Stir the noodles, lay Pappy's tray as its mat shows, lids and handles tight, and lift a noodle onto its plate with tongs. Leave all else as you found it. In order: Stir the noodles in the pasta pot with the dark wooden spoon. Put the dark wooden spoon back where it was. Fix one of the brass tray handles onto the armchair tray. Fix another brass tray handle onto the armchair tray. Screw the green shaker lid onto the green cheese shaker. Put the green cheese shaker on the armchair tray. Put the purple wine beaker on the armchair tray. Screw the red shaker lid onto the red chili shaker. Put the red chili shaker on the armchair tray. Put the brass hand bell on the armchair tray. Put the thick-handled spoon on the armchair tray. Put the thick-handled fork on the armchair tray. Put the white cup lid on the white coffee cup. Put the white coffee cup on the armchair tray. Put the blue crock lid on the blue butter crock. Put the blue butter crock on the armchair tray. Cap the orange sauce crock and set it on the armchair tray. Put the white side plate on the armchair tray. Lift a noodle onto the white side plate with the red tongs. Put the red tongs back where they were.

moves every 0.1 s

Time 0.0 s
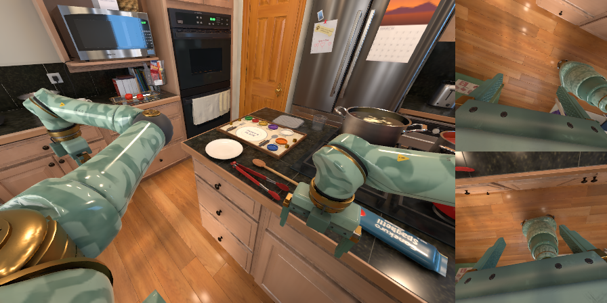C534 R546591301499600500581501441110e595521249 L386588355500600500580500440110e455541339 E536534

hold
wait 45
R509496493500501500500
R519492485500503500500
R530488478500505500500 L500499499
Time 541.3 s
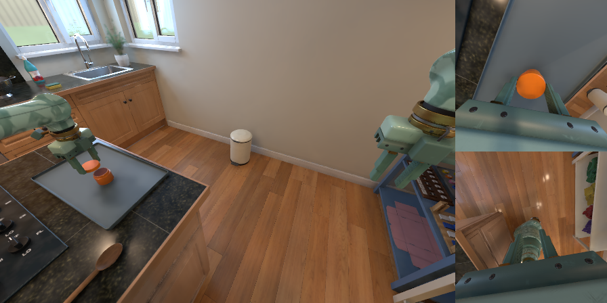C539 R582562306500600500589500455033e627511250 L377602359500600500516500599056e383534287 E506539

L481497499500492500500e503497502
L491498499e501499501
hold
L500500500500500501500
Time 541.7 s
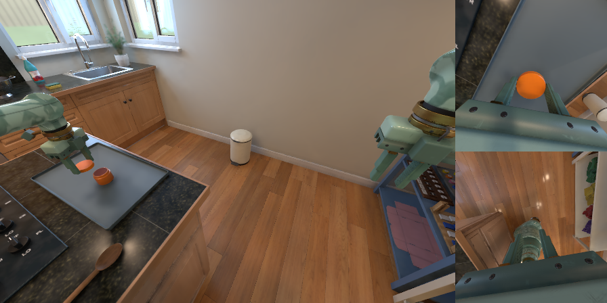C539 R582562306500600500589500455033e627511250 L372601358500600500508500600056e384533287 E506539

L500499500
hold
L502500500
L510503501
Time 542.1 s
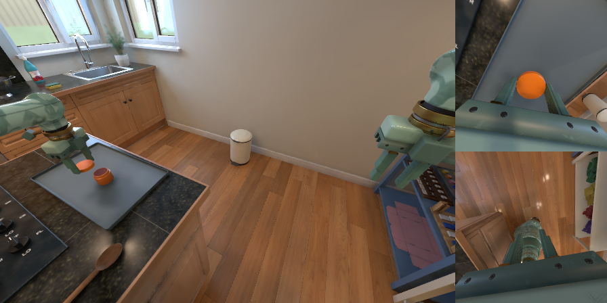C539 R582562306500600500589500455033e627511250 L373601358500600500508500600056e384533288 E506539

L519508502
L523512503
L521514503
L513514501
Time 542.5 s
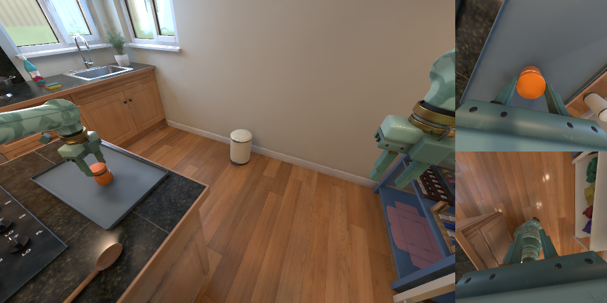C539 R582562306500600500589500455033e627511250 L381607360500600500508500600056e385534289 E506539

L504512500
L500509499
L500507499
L500504500
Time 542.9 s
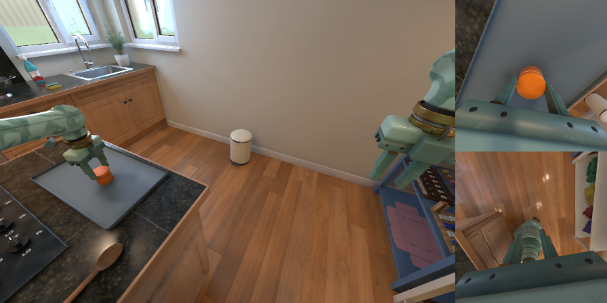C539 R582562306500600500589500455033e627511250 L382610360500600500508500600056e385536289 E506539

hold
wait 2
L499504500
L499506500
L500507499
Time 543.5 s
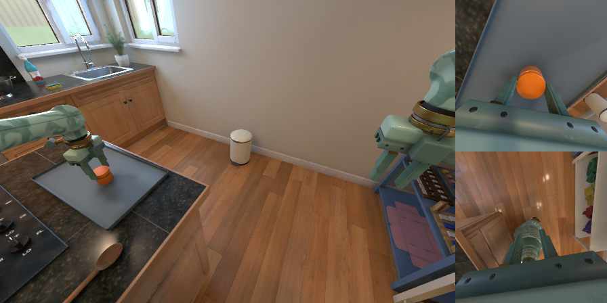C539 R582562306500600500589500455033e627511250 L381610360500600500508500600056e385537290 E506539

L500509499500500500500
L500510500
L500511500
L500512500
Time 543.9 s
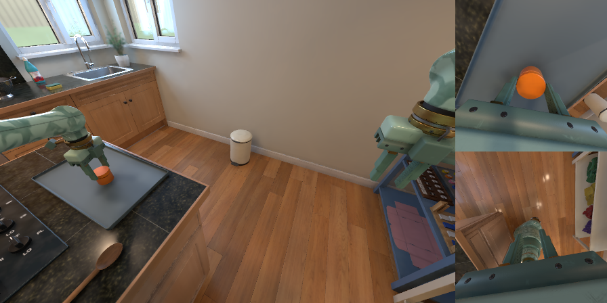C539 R582562306500600500589500455033e627511251 L381611360500600501508499600056e385537290 E506539

hold
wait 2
L500504500
L500497500
L500489500
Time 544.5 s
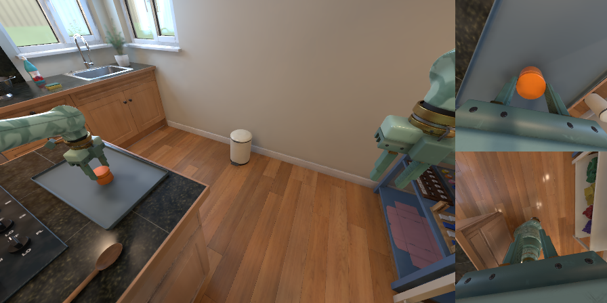C539 R582562306500600500589500455033e627511250 L382611360500600500508500600056e385536289 E506539

L500481499
L500480498
L500485499
L500492500
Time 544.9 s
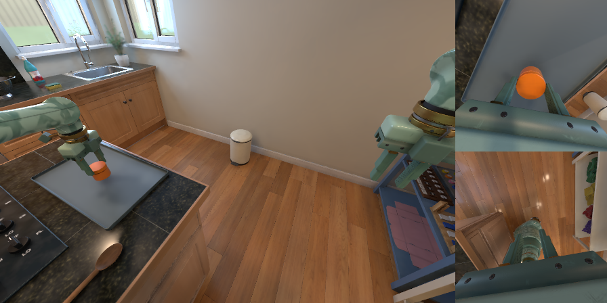C539 R582562306500600500589500455033e627511250 L381604360500600500508500600056e384534288 E506539

hold
hold
hold
L504496497500505500500
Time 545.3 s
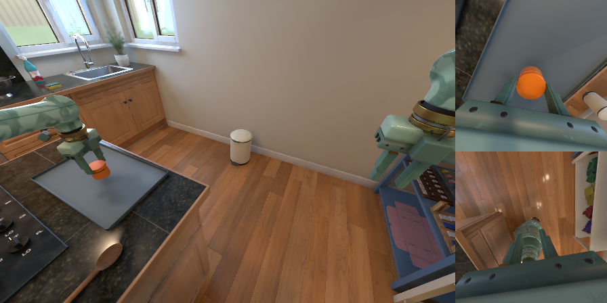C539 R582562306500600500589500455033e627511250 L382603359500600500509500600056e384533288 E506539

L508494495500510500500
L512490492500514500500e493493492
L515489490500517499500e493491492
L516488489500519499500
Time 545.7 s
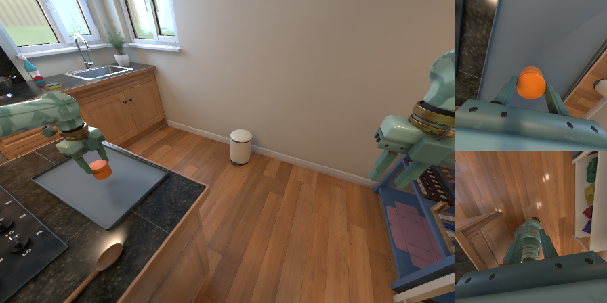C539 R582562306500600500589500455033e627511250 L387600356500600500530500595056e381531285 E506539

L516488489500519500500
L516487489500519500500
L517488489499519500500
L516488489499519500500
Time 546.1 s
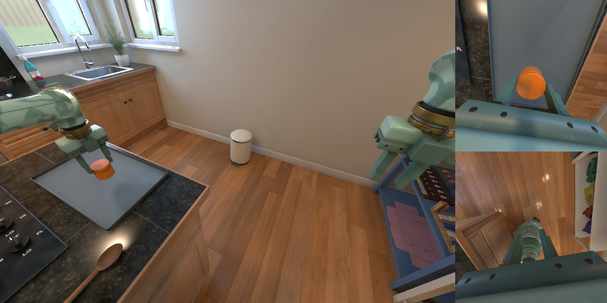C539 R582563306500600500589500455033e627511250 L394595352500600500556500583056e378529281 E506539

L516488489500519499500
L516487489500519499500
L516488489499519500500
L516488490499519500500
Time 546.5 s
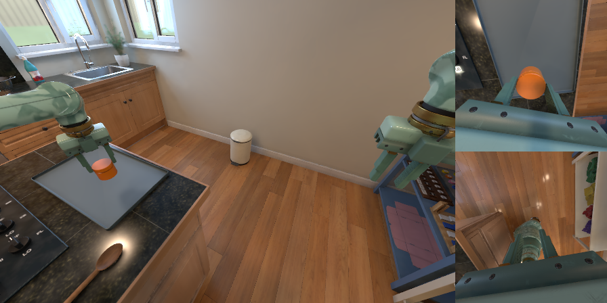C539 R582562306500600500589500455033e627511250 L400590347500600500576500564056e377528278 E506539

L516488490500519500500
L516488489500519499500
L516488489500519499500
L516487489500519500500
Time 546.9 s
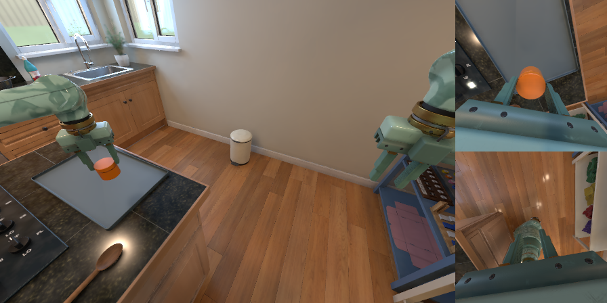C539 R582562306500600500589500455033e627511250 L407585343500600501591500541056e375527277 E506539

L516487489500519500500
L516488490499519500500
L516488490499519500500
L516488489500520500500
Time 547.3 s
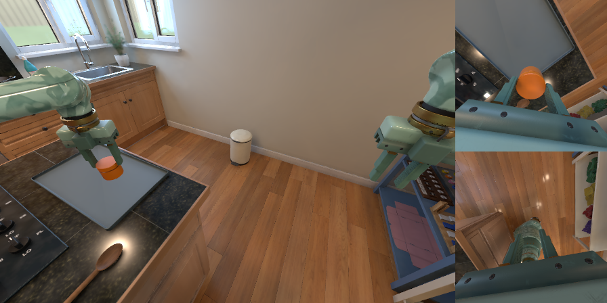C539 R582563306500600500589500455033e627511250 L413580339500600500599500514056e375526276 E506539

L516488489500519499500
L516487489500519499500
L516487490500519500500e502491500
L516488489500519500500e503492502
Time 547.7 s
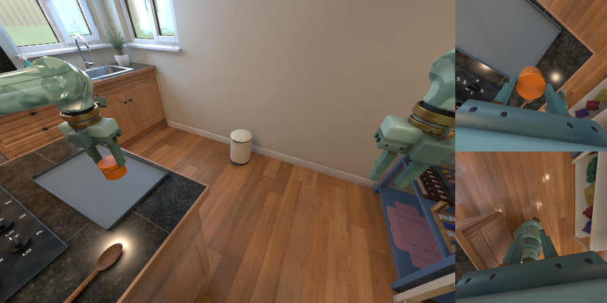C539 R582562306500600500589500455033e627511250 L420575334500600501599500486056e375524276 E506539

L516488489500519500500
L516488489499519500500
L516488489499519500500
L517487490500519500500
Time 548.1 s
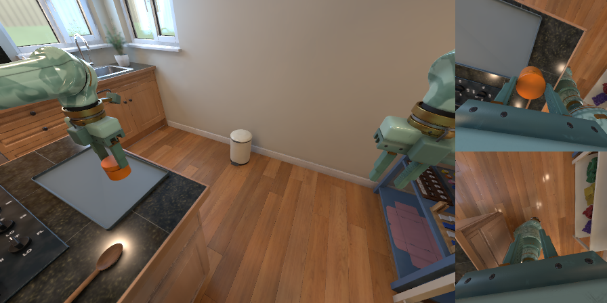C539 R582563306500600500589500455033e627511250 L427570330500600500591500459056e376522277 E506539

L516487490500519500500
L516488489500519499500
L515488489500519499500
L515488490500519500500
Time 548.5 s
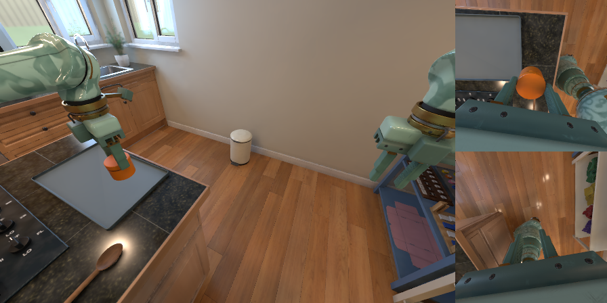C539 R582563306500600500589500455033e627511250 L433566325500600500576500435056e378520278 E506539

L514489491500517500500
L511491493500513500500
L507494495500508500500
L503497497
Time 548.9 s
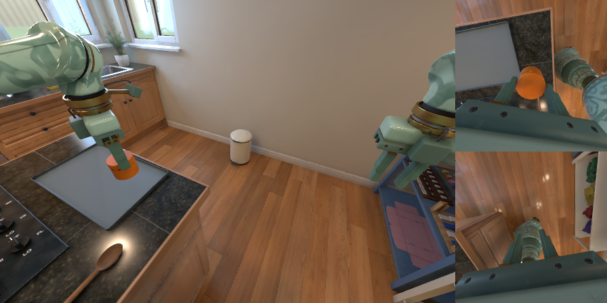C539 R582563306500600500589500455033e627511250 L437563323500600500564500423056e379518279 E506539

hold
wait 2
B499501501
B494503504
B488507507
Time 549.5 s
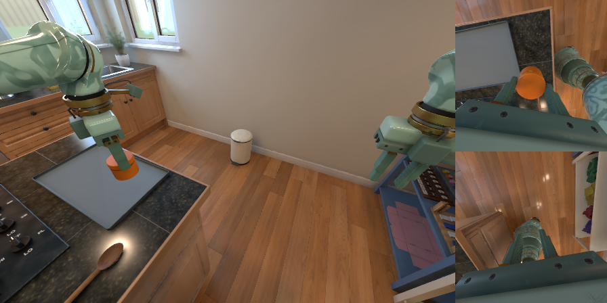C539 R582563306500600500589500455033e627511249 L437563322500600500564500423056e379518279 E506539

B481511512
B474515516
B468518519
B463521522
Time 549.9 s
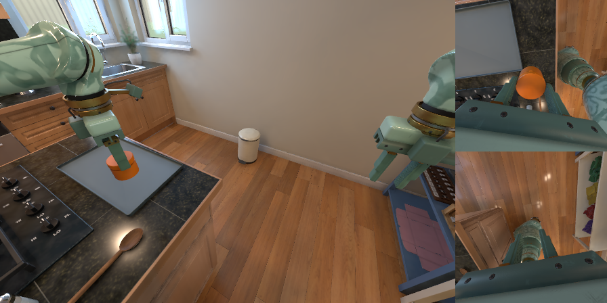C539 R582563306500600500589500455033e627511250 L437563323500600500564500423056e379518279 E506539

B459523525
B455525528
B452526529
B450527530
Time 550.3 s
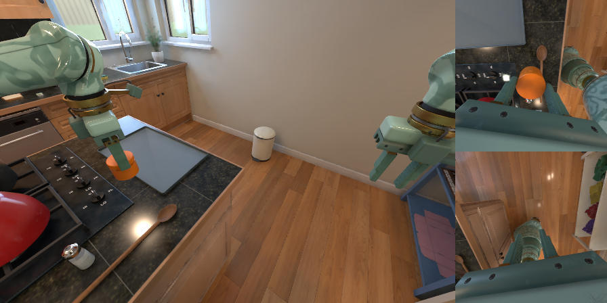C539 R582563306500600500589500455033e627511250 L437563323500600500564500423056e379518279 E506539

B449528531
B449528531
B450528530
B452527529
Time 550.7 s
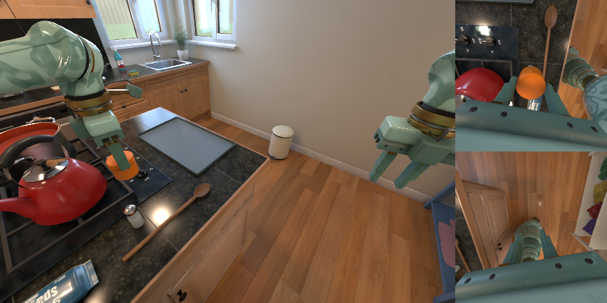C539 R582563306500600500589500455033e627511250 L437563323500600500564500423056e380518279 E506539

B455525528
B459523525
B463521522
B468518519
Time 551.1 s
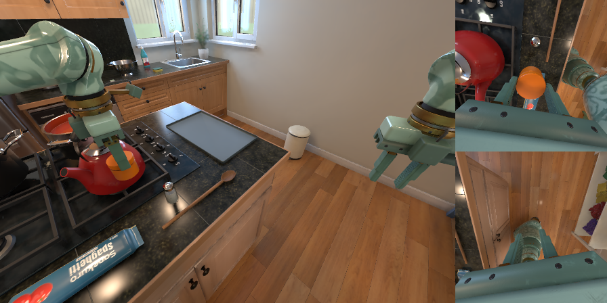C539 R582563306500600500589500455033e627511250 L437563323500600501564500423056e379518279 E506539

B474515516
B480511513
B486508508
B493504504
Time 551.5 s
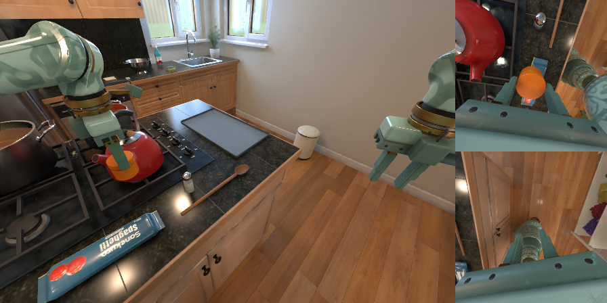C539 R582563306500600500589500455033e627511250 L437563323500600501564500423056e380518279 E506539

B497503501
B496505502
B491509503
B486514505
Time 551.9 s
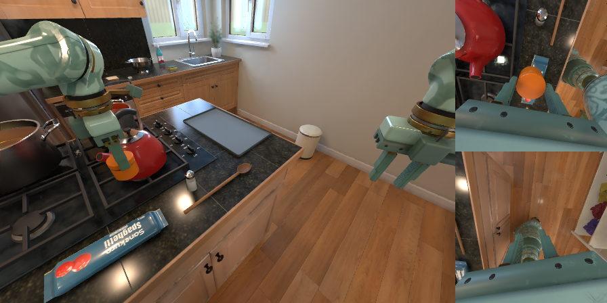C540 R581563306500600500589500455033e626511249 L437563322500600500564500423056e379518278 E506539

B482519507
B479523508
B475527509
B472530510
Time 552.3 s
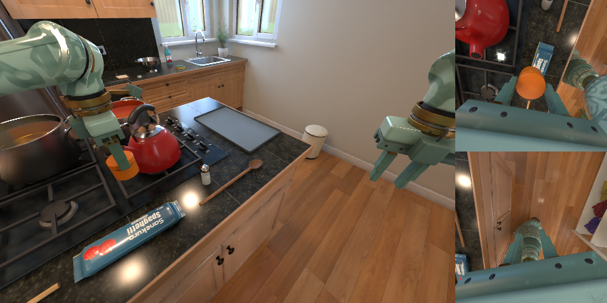C539 R582563306500600500589500455033e627511250 L437563323500600500564500423056e379518279 E506539

B469533511
B467535512
B465537513
B464537513
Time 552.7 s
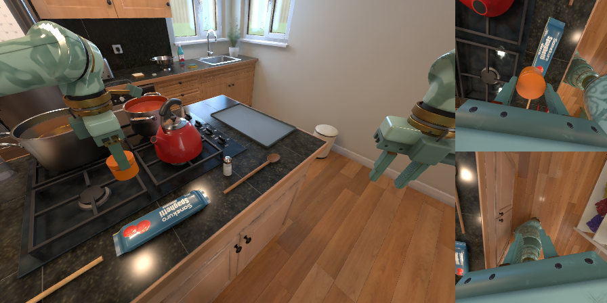C539 R582563306500600500589500455033e627511250 L437563323500600500564500423056e379518279 E506539

B464538513
B464538513
B465537513
L500499500 B466536512
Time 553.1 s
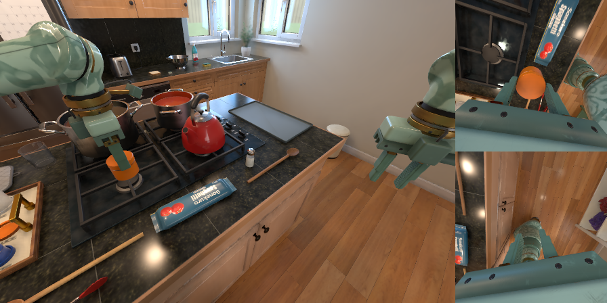C539 R582563306500600500589500455033e625511249 L437563323500600500564500423056e377518277 E506539

B467534511
B470532511
B473529510
B476525509
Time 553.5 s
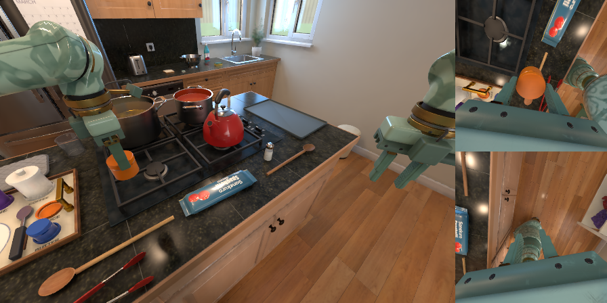C539 R582563306500600500589500455033e625511250 L437563323500600501564500423056e378518278 E506539

B480521507
B484517506
B488513504
B493508503
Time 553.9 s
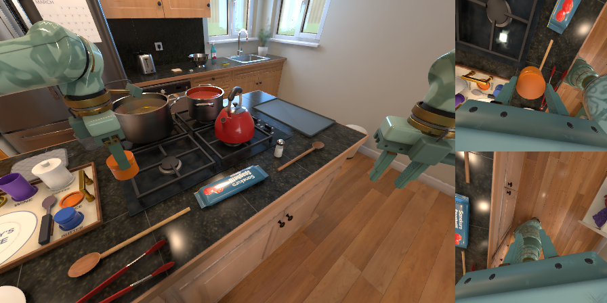C539 R582563306500600500589500455033e627511250 L437563323500600500564500423056e380518279 E506539

hold
hold
hold
hold
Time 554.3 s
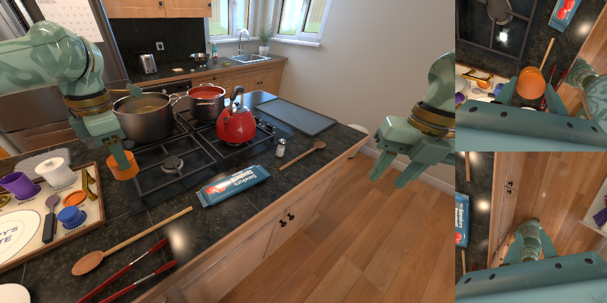C539 R582563306500600500589500455033e627511250 L437563323500600500564500423056e379518279 E506539

hold
hold
hold
hold
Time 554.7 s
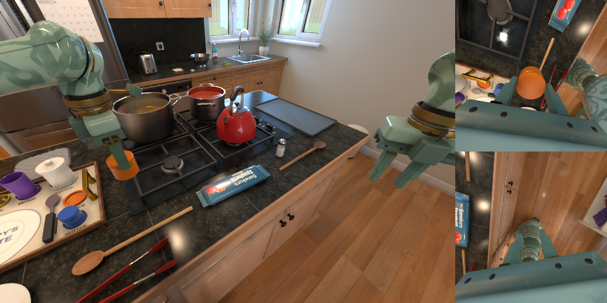C539 R582563306500600500589500455033e627511250 L437563323500600500564500423056e379518279 E506539

E506500
E527500
E555500
E575500
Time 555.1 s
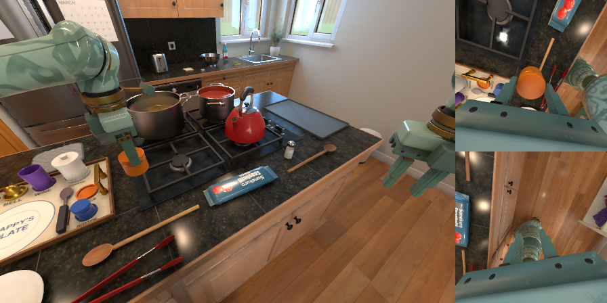C539 R588563299500600500585500447033e629511239 L446563328500600500557500418056e384518289 E511539

E574500
E551500
hold
hold
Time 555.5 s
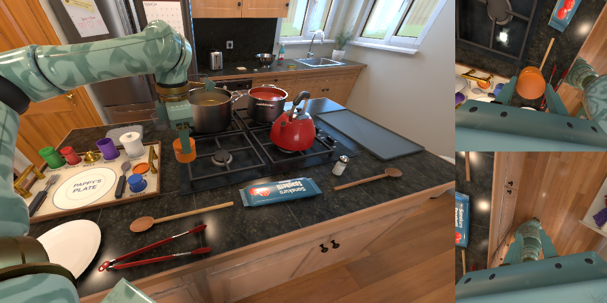C539 R603563275500600500570500429033e628511207 L472563338500600500536500407056e403518315 E525539

hold
hold
hold
hold
L491503505
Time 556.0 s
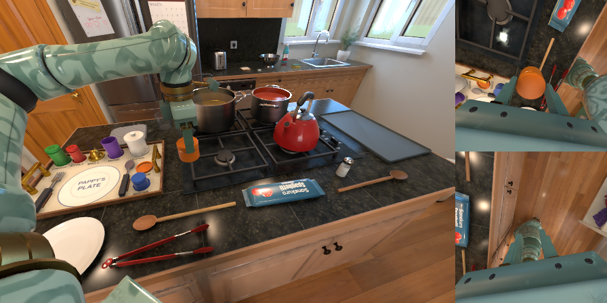C539 R604563273500600500569500427033e627511205 L474563338500600500534500406056e405518317 E527539

L481508512500501500500
L470514520
L463517524500502500500
L459518526
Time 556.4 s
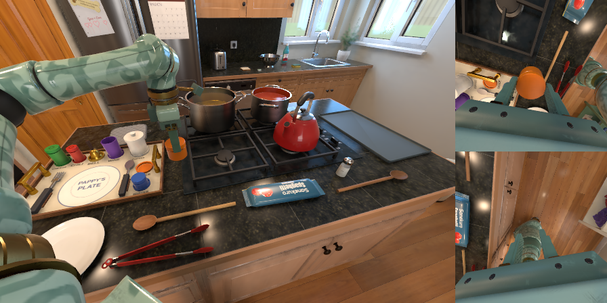C539 R604563273500600500569500427033e628511205 L461569347500600500532500405056e398524314 E527539

L459518526500502500500
L460518527
L460519527501501501500
L459519527501502501500
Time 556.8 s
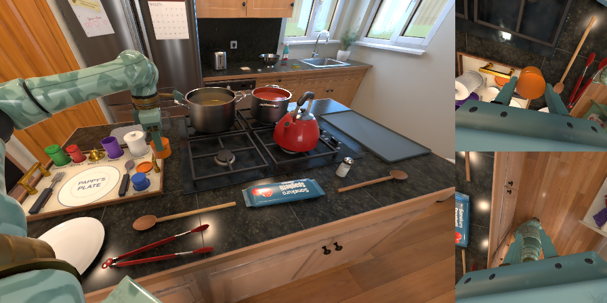C539 R604563273500600500569500427033e628511205 L444577359500600500530500405056e392530309 E527539

L459518526
L460517526500502500500
L460518527
L463517526501501500500
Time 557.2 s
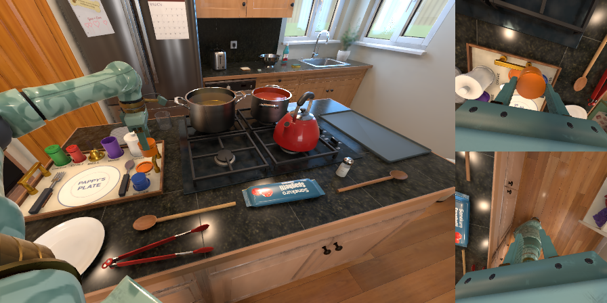C539 R604563273500600500569500427033e628511205 L428585370500600499528499404056e390534308 E527539

L467515523501501500500
L475510517
L483506511501501501500
L492502506
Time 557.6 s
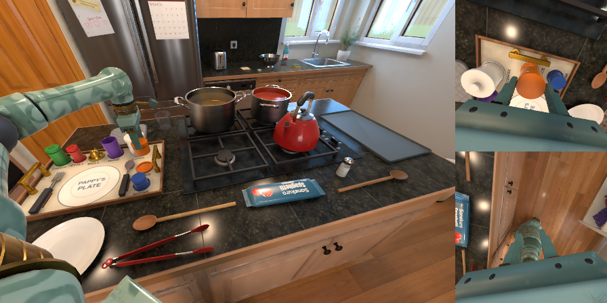C539 R604563273500600500569500427033e628511205 L418590377500600500526500403056e391535309 E527539

hold
L501499500
hold
hold
hold
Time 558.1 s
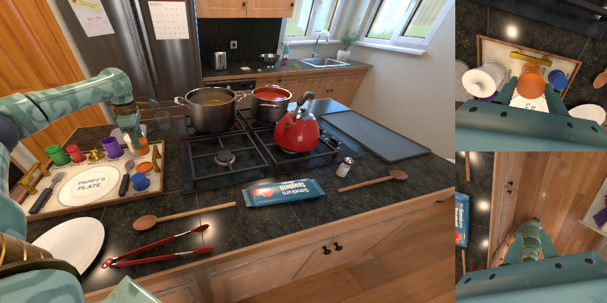C539 R604563273500600500569500427033e627511205 L418590377500600500526500403056e391535309 E527539

L494507496
L489515494
L490524494
L495529497
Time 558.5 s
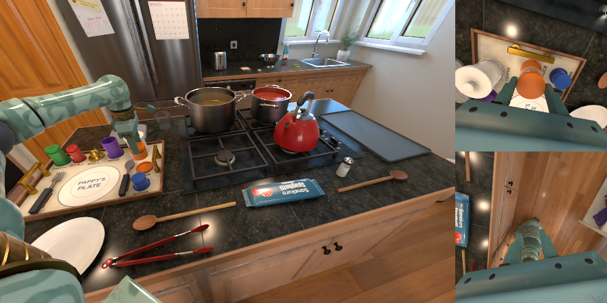C539 R604563273500600500569500427033e628511205 L415596375500600500526500403056e389537307 E527539

L498529499
L500526500
L500519499
L500513499
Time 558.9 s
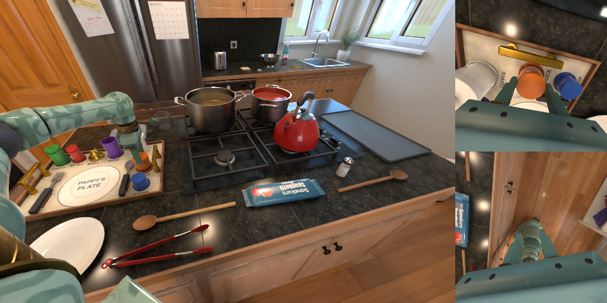C539 R604563273500600500569500427033e627511205 L415607375500600500526500403056e390539308 E527539

L500509499e501499501
L500508500
hold
hold
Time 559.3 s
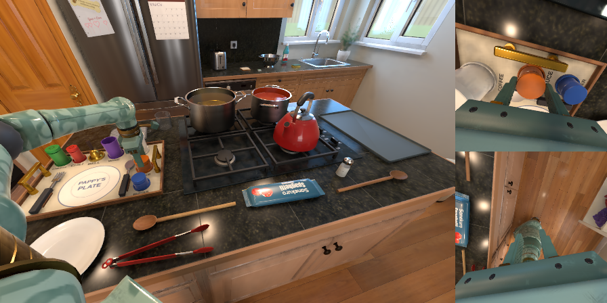C539 R604563273500600500569500427033e627511205 L415610376500600500526500403056e390540308 E527539

hold
L500501499500500500513
hold
hold
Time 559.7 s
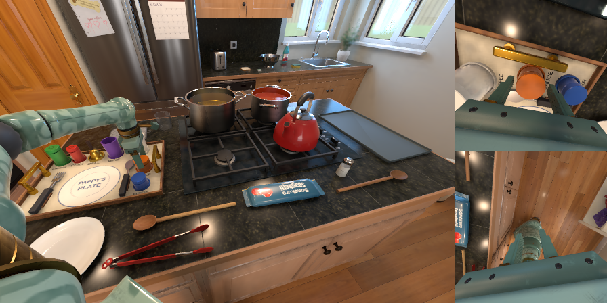C539 R604563273500600500569500427033e628511205 L415611375500600500526500403069e390540308 E527539

hold
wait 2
L500488500
L503476498500499500500
L516470489500494500500
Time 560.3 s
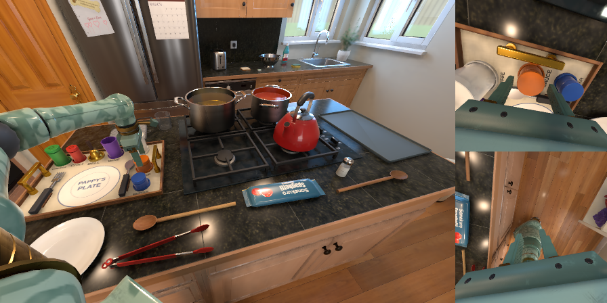C539 R604563273500600500569500427033e628511205 L415606375500600500527500404069e389539307 E527539

L531471480500488500500
L539472476500484500500
L540472475499483500500
L541472475499483500500
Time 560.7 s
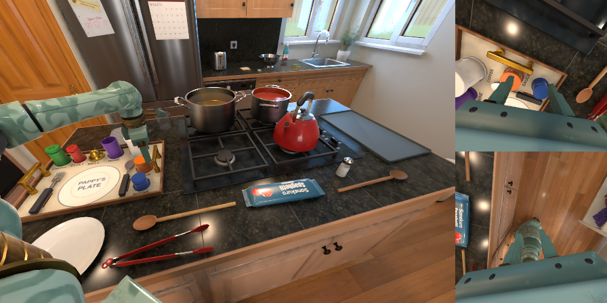C539 R604563273500600500569500427033e627511205 L429594366500600501545501411069e387536306 E527539

L540472475499484500500
L540472474499484499500
L541472474499484499500e508487509
Re500500500 L541472474500484500500e512484511
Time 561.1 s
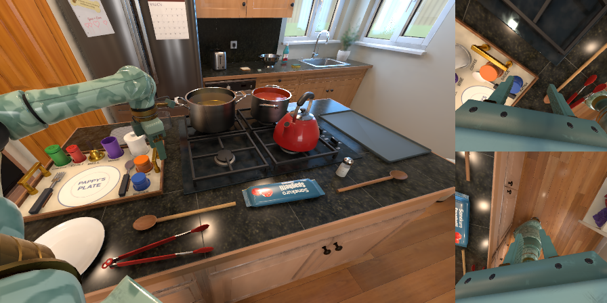C539 R604563273500600500569500427033e628511205 L445583355500600500565500424069e390533308 E527539

L541472474500484500500e515484512
L541472474499483500500e518481513
L540472475499483500500e521479514
L538473477499485500500e522478513
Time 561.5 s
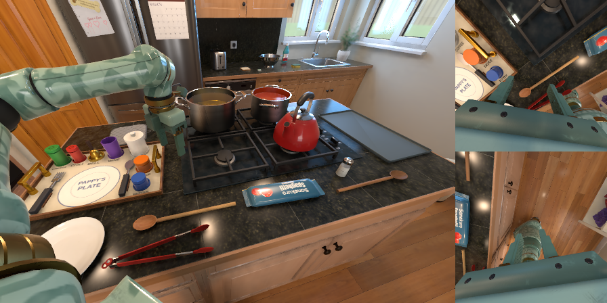C539 R604563273500600500569500427033e627511205 L462571345499600501581501442069e397524313 E527539

L534476478499487499500
L526481483500489499500
L517488489500493500500
L508494494
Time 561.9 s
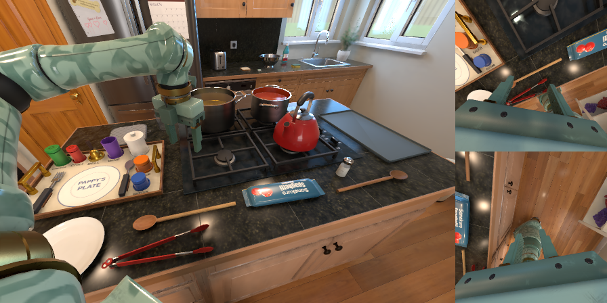C539 R604563273500600500569500427033e627511205 L473563338500600501589501455069e404517316 E527539

L503498498499499500500
hold
hold
B500501501
